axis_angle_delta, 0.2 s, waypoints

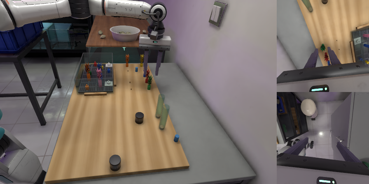R 460 -420 233, 0 0 -100, 0 -100 0, 128. L 572 463 118, 0 0 -100, -100 -4 0, 42. Base. Camera 542 -206 486, -3 81 -59, 100 8 6

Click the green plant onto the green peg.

right position: 0.0 0.0 0.0
left position: 0.0 0.0 -2.1
base: 0.0 0.0 0.0
